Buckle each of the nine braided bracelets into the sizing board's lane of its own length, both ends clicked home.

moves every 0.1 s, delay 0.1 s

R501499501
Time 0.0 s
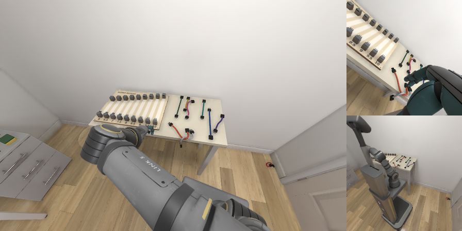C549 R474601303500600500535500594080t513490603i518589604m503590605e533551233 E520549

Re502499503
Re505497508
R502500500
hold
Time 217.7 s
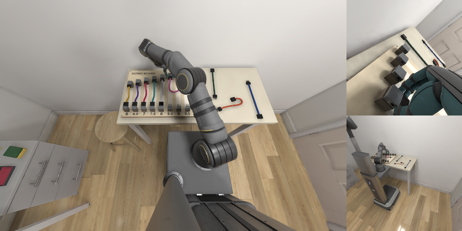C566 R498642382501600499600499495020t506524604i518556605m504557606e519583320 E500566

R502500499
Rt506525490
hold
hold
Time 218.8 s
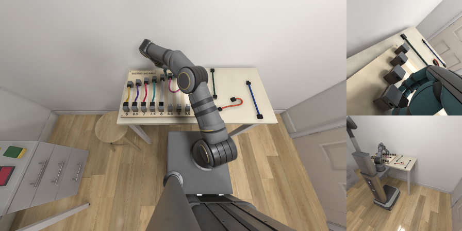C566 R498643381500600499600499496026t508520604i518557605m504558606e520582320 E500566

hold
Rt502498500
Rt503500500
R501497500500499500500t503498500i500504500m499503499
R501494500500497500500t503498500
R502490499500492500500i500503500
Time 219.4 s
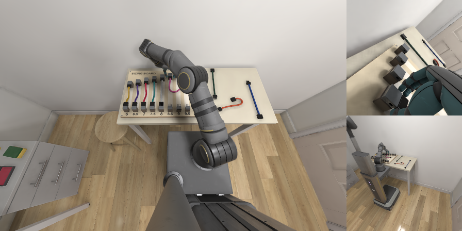C566 R498642381501600499600499496031t511517604i518561605m504561606e520581320 E500566

R504487498500487500500m500501500
R506486497500482500500
R508486496500479500500
R511487495500477500500
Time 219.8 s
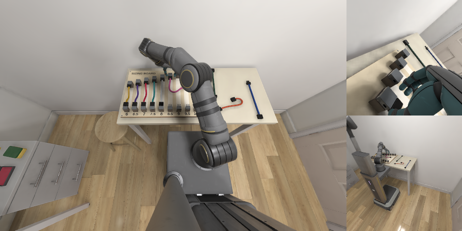C566 R499639381501600499600499509036t512515604i518564605m504564605e522575317 E500566

R514489493500476501500e525467482
R518492491500475501500e527467479
R522494488500475501500e528467475
R525496486500475500500
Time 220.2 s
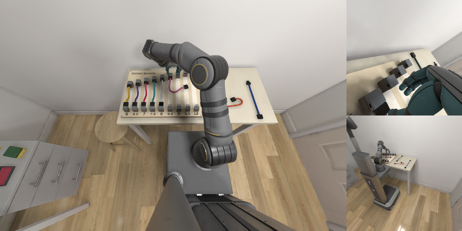C566 R503635379500600499593500536036t512515604i518564605m504564605e530564311 E500566

R529498485500476500500
R531499484500476500500
R532500484500476500500
R530499484500476500500
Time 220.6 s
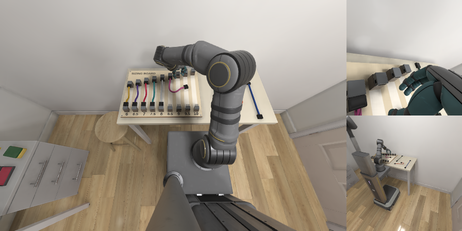C566 R512634374501600500579500561036t512515604i518564605m504564605e538554301 E500566

R529499485500476500500
R528498485500476501500
R528497485500476501500
R527497484500476500500
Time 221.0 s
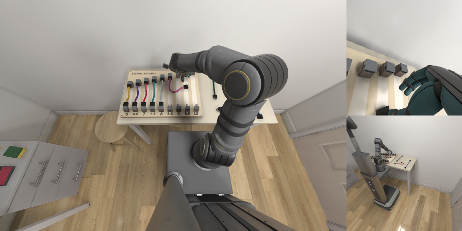C566 R521634369501600500561499579036t512515604i518564605m504564605e542547287 E500566

R527497483499476500500
R525497483499477500500
R524497484499479501500
R519497487500483500500
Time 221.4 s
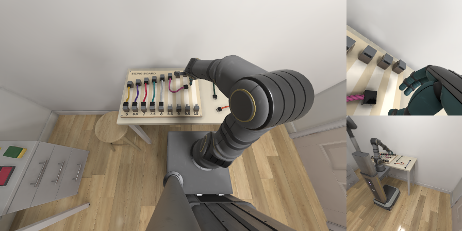C566 R531633363500600500533500594036t512515604i518564605m504564605e540543273 E500566

R515497491501488500500
R508498495500492500500
R504499498500496500500
hold
